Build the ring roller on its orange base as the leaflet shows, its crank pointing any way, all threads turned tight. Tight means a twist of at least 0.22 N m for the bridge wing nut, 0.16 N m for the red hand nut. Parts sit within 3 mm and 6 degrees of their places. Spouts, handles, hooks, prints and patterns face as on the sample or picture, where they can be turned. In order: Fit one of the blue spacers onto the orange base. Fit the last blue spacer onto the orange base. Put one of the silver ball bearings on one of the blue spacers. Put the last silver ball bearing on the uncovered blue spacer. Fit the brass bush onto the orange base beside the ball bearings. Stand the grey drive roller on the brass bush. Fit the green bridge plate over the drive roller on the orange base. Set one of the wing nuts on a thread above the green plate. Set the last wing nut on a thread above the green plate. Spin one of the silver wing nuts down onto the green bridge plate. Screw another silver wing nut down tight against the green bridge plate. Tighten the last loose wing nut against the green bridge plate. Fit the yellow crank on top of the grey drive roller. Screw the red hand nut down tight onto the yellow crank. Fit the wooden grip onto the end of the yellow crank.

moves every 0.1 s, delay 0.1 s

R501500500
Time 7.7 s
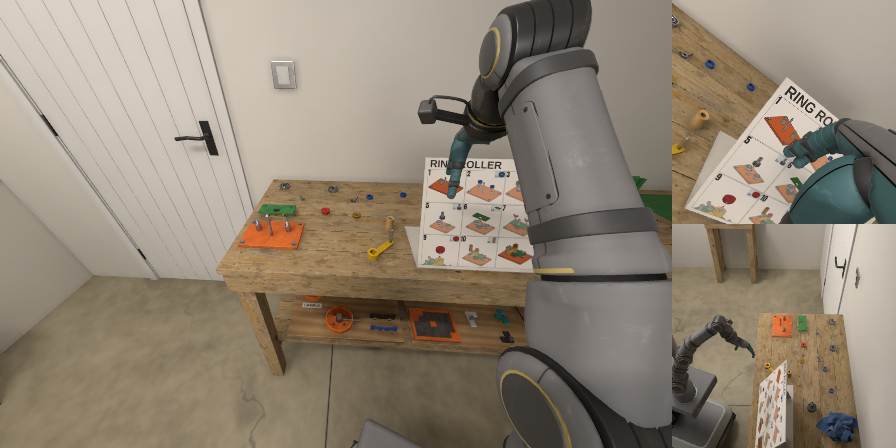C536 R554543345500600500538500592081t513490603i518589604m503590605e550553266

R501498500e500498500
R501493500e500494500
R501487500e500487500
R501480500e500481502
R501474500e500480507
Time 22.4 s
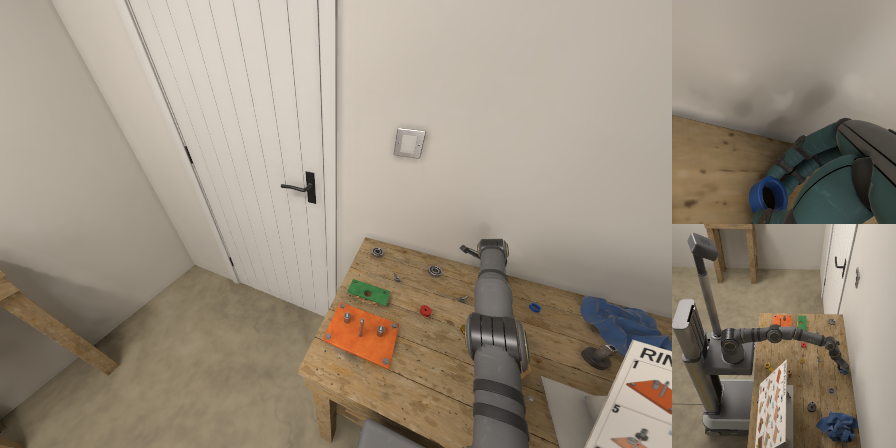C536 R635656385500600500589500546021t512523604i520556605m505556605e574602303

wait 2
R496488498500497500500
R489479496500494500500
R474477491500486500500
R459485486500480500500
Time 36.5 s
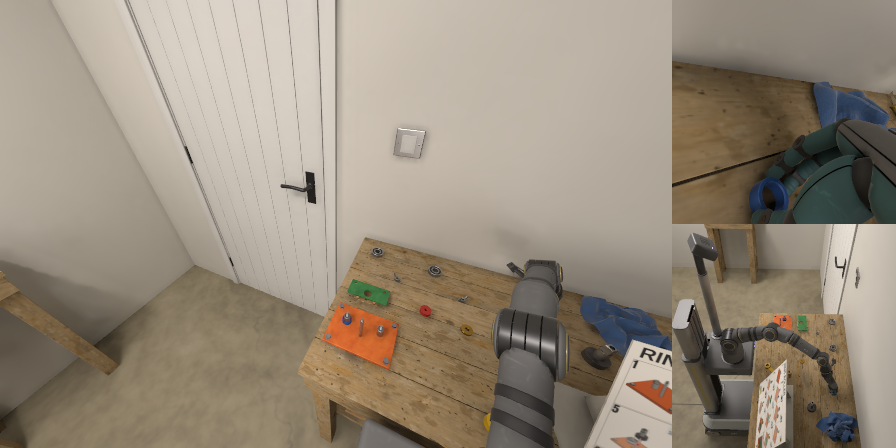C536 R659656356500600500599500512020t513522604i521555605m505555605e579590297

Rt501517495
hold
R499498499
R495489499
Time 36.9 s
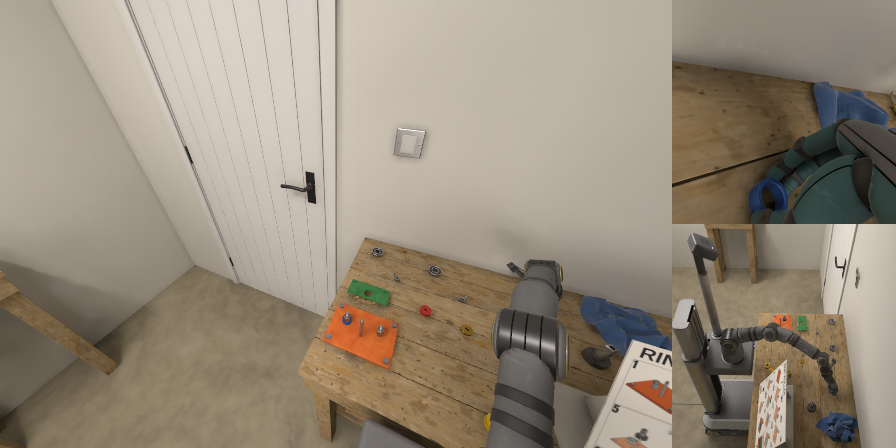C536 R659656356500600500599500512020t513522604i520555606m505554606e579590297

R487480498
R470479495500499499500
R453484492500498500500
R442490490500497500500
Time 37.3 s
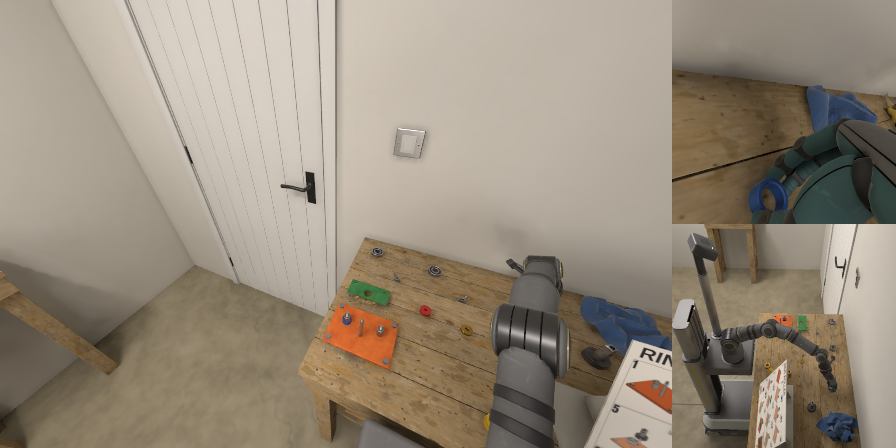C536 R654651355500600500599500513020t513522604i520555606m505554606e574584296

R439493489
R438495489499498500500
R438495490499498500500
R438495490499497500500
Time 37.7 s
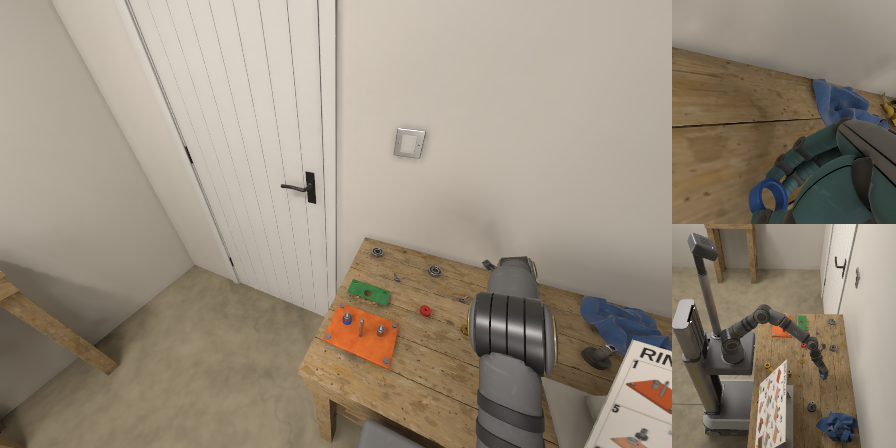C536 R633648351500600501599499516020t513522604i520555606m505554606e558570291

R438495490
R438495489499498501500
R438495490499498501500
R439494490500497501500
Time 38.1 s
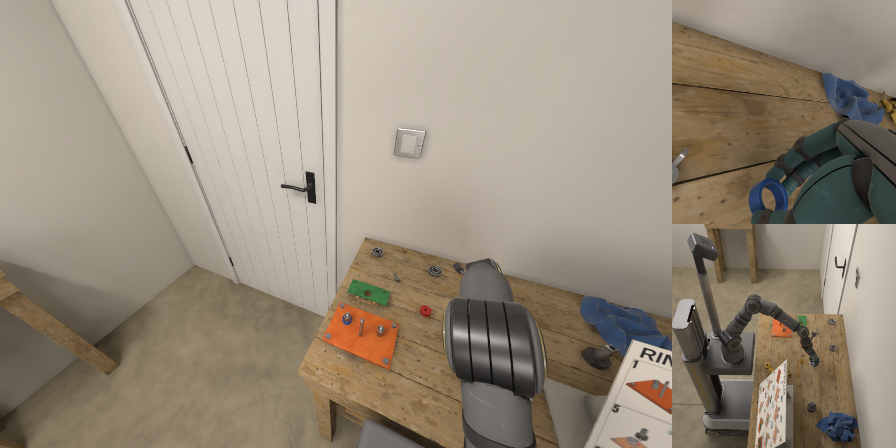C536 R610646347501600500598499519020t513522604i520555606m505554606e545563282

R439494490500497500500
R439494490
R438495490499498500500
R439495490499498500500
